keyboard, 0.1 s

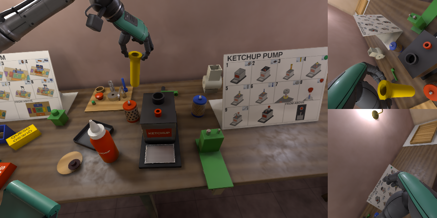R 386 -66 163, -59 37 72, 81 26 53, 96, tips 15 -12 123, 21 106 124, 4 106 125, -13 107 122, -28 104 102. L -106 223 494, -22 91 35, -97 -18 -13, 40, tips 15 -18 124, 24 -73 125, 6 -73 125, -10 -43 56, -22 -42 51. Base. Head 22 39. Camera 519, -3 70 71, 100 4 0

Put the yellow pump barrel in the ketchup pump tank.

L> d19 r3 s12 e2 j1 x15
